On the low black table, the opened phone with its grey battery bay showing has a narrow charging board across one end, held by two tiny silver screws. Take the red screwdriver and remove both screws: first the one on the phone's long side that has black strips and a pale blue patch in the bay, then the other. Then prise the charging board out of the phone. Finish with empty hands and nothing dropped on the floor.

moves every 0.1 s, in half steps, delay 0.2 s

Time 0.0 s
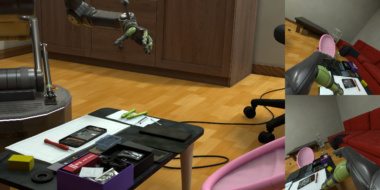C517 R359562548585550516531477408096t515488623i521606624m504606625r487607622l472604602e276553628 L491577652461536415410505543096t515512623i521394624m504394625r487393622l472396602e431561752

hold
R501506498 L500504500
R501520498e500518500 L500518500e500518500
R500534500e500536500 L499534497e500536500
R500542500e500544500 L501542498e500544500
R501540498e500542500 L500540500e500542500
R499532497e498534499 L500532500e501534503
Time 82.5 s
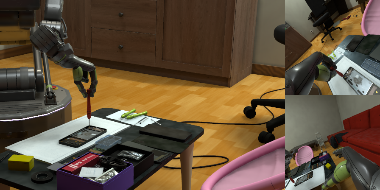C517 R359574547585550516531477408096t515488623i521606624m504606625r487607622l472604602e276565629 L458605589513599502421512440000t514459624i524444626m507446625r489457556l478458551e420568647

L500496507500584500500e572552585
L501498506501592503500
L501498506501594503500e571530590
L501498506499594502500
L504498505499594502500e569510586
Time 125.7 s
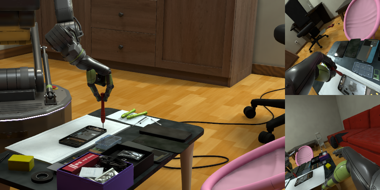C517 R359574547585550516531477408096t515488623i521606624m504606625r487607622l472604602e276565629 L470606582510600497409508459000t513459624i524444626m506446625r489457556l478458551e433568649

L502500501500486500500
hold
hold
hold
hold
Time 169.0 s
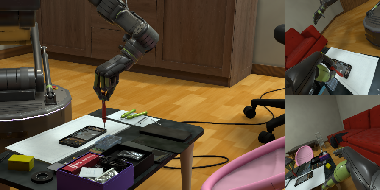C517 R359574547585550516531477408096t515488623i521606624m504606625r487607622l472604602e276565629 L473605582488599499590511542000t513459624i525444626m506449624r489457556l478458551e473546655

L500498500503500502500
L498496499502500501500
hold
hold
L502498501
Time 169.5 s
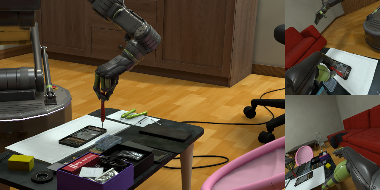C517 R359574547585550516531477408096t515488623i521606624m504606625r487607622l472604602e276565629 L472605582485599504590512542000t513459624i525443626m506449624r489457556l478458551e470543650

L504500500
hold
hold
hold
L498496499
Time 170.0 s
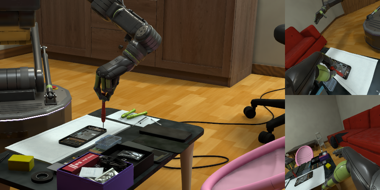C517 R359574547585550516531477408096t515488623i521606624m504606625r487607622l472604602e276565629 L473606582485599504590512542000t513459624i525443626m506449624r489457556l478458551e469543649

L499496497
hold
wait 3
L501498503
L501502503
L499504502
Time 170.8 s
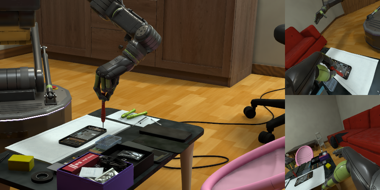C517 R359574547585550516531477408096t515488623i521606624m504606625r487607622l472604602e276565629 L473605581485599504590512542000t513459624i525443626m506449624r489457556l478458551e468542648

hold
hold
L499498502t504492497i497509497m500502499
L499496502
hold
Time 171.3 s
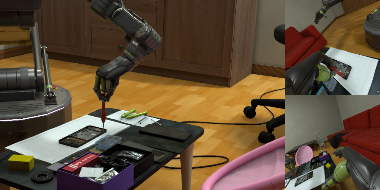C517 R359574547585550516531477408096t515488623i521606624m504606625r487607622l472604602e276565629 L473606581485599504590512542000t513459624i525443626m506449624r489457556l478458551e468542648

hold
L500500500
L500502500
hold
L499500502
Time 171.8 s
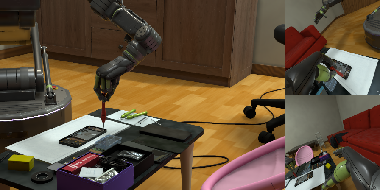C517 R359574547585550516531477408096t515488623i521606624m504606625r487607622l472604602e276565629 L473606581485599504590512542000t514459624i525443626m506449624r489457556l478458551e468542648

Lt503491497
hold
L499500502500498500500
L500500504498488499500
L497500508496478500500
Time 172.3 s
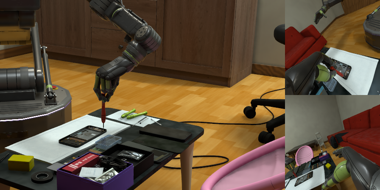C517 R359574547585550516531477408096t515488623i521606624m504606625r487607622l472604602e276565629 L473606581485599504590512542000t514459624i525443626m506449624r489457556l478458551e468542648

L496498510496468500500e547536586
L498498506498456499500
L498500506500448500500
L500500504498446499500
L500500504498444499500
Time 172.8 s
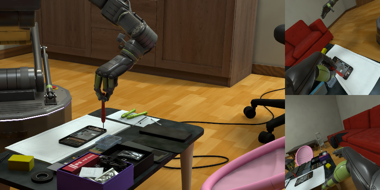C517 R359574547585550516531477408096t515488623i521606624m504606625r487607622l472604602e276565629 L473606582486599499577511562000t514459624i525443626m506449624r489457556l478458551e478550665

L497500505499446502500
L497500505499446502500
L498500503500446500500
L495500504500446500500
L495500504500446500500
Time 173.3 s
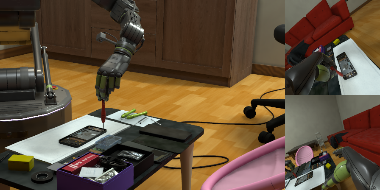C517 R359574547585550516531477408096t515488623i521606624m504606625r487607622l472604602e276565629 L473606583489599492537512592000t514459624i525443626m506449624r489457556l478458551e484552682

L496500502498446499500
L494500501498448499500
L494500501500448500500
L497500501500446500500
L496500500500444500500
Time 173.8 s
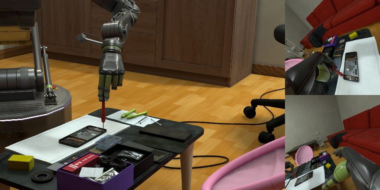C517 R359573547585550516531477408096t515488623i521606624m504606625r487607622l472604602e276565629 L472606583494599487488512599000t514459624i525443626m506449624r489457556l478458551e484554688

L496500500499446497500
L496500500499446497500
L494498501500446500500e459530467
L496498500500446500500
L495500497501446498500
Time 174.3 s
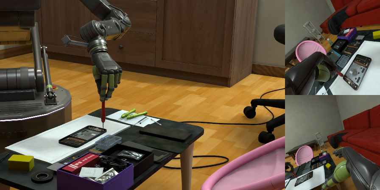C517 R359574547585550516531477408096t515488623i521606624m504606625r487607622l472604602e276565629 L471606583501599485441512580000t514459624i525443626m506449624r489457556l478458551e475565685

L494498498501446498500
L496498500503446499500
L497498498500446500500e456508446
L497498498500448500500m500501500
L497498498501448498500
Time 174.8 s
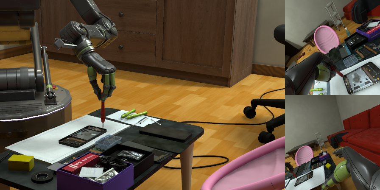C517 R359574547585550516531477408096t515488623i521606624m504606625r487607622l472604602e276564629 L470606583508599488410512541000t514459624i525443626m506449624r489457556l478458551e462571674

L497498498501446498500
L497498498500446500500
L498498499500448500500
L499498497500448500500
L499498497500448500500
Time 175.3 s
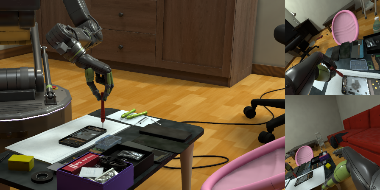C517 R359574547585550516531477408096t515488623i521606624m504606625r487607622l472604602e276565629 L470606583512599493401512491000t514459624i525443626m506449624r489457556l478458551e450571659

L499498497500448500500
L501498498500448500500
L500498500500456500500
L500498500500468500500
L500500500500482500500
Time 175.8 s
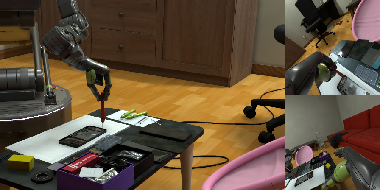C517 R359574547585550516531477408096t515488623i521606624m504606625r487607622l472604602e276565629 L470606582514599500417511445000t514459624i525443626m506449624r489457556l478458551e439562645

hold
L502498501
hold
hold
hold
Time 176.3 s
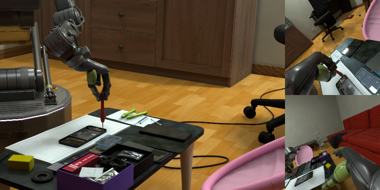C517 R359574547585550516531477408096t515488623i521606624m504606625r487607622l472604602e276565629 L469606582514599502427512432000t514459624i525443626m506449624r489457556l478458551e437557640

L502500501
hold
L502500501
L502500501
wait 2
L502494501
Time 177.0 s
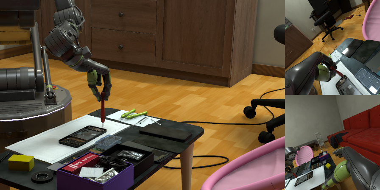C517 R359574547585550516531477408096t515488623i521606624m504606625r487607622l472604602e276565629 L470606582514599502427512433000t514459624i525443626m506449624r489457556l478458551e437557640

L502488501500504500500
L499486502501520498500
L498486503503542499500
L500492504503566499500
L502496504500582500500
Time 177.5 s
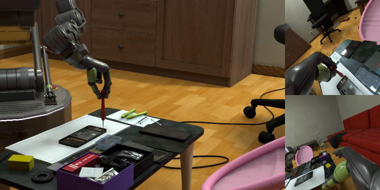C517 R359574547585550516531477408096t515488623i521606624m504606625r487607622l472604602e276565629 L470604582514599502420512441000t514459624i525443626m506449624r489457556l478458551e438559642

L501498506500588500500
L502498504500590500500
L502498504499590502500
L505498503499590502500
L507498504499590502500e583482585
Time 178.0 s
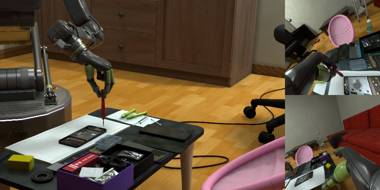C517 R359574547585550516531477408096t515488623i521606624m504606625r487607622l472604602e276565629 L470603583512599492402513516000t514459624i525443626m506449624r489457556l478458551e452572663

L507498504499590502500e585466579
L508498503499590502500e580454569
L509498501499590502500e573444553
L509498501498586503500
L511496497498580503500
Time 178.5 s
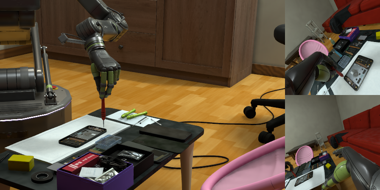C517 R359574547585550516531477408096t515488623i521606624m504606625r487607622l472604602e276565629 L471604584502599486449513585000t514459624i525443626m506449624r489457556l478458551e473566684

L509494496498572503500
L508492495498566503500t502491498
L509494494499564502500
L507496493499566502500
L503496492499568502500
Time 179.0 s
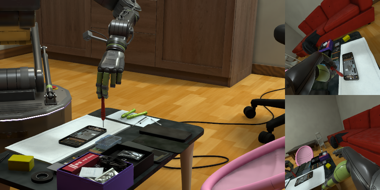C517 R359574547585550516531477408096t515488623i521606624m504606625r487607622l472604602e276565629 L472604583492599489518513598000t514459624i525443626m506449624r489457556l478458551e486552687

L502498494499570502500
L500500496499574502500
L499502497500572500500
L499502497498562499500
L502502497498548499500
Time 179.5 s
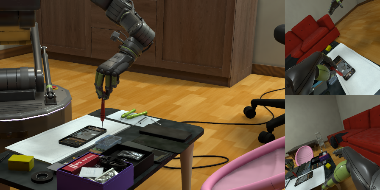C517 R359574547585550516531477408096t515488623i521606624m504606625r487607622l472604602e276565629 L473604582485599496574514566000t513459624i525443626m506449624r489457556l478458551e480551670

L501500498501528498500
hold
hold
hold
L502498501503500495500
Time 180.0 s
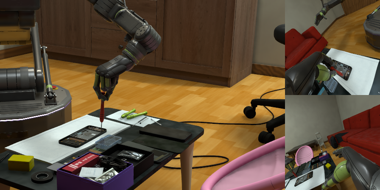C517 R359574547585550516531477408096t515488623i521606624m504606625r487607622l472604602e276565629 L472605582485599501590514542000t513459624i525443626m506449624r489457556l478458551e471544652

L501498503504500490500
L499498502
hold
hold
hold
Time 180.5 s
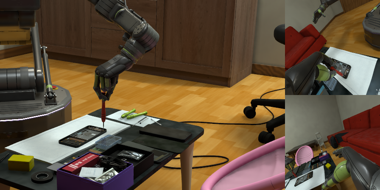C517 R359574547585550516531477408096t515488623i521606624m504606625r487607622l472604602e276565629 L473605582489599502590509542000t513459624i525443626m506449624r489457556l478458551e472544653

hold
hold
L497496501
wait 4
L501498503
L501500503
L501502503
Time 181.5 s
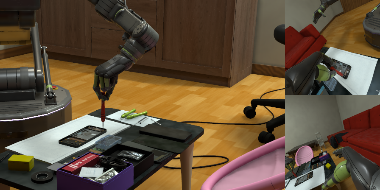C517 R359574547585550516531477408096t515488623i521606624m504606625r487607622l472604602e276565629 L472605582489599502590509542000t513459624i525443626m506449624r489457556l478458551e472545654

L500502500
hold
hold
hold
hold
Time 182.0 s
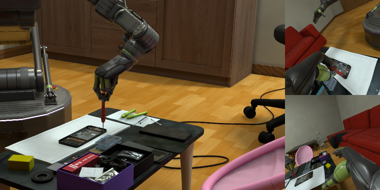C517 R359574547585550516531477408096t515488623i521606624m504606625r487607622l472604602e276565629 L473606582489599502590509542000t513459624i525443626m506449624r489457556l478458551e472545653

L499498502501488498500
L498498503501474498500
L498500503501460498500e536520563
L498500503500452500500
L500498504499448502500
L500498504500446500500
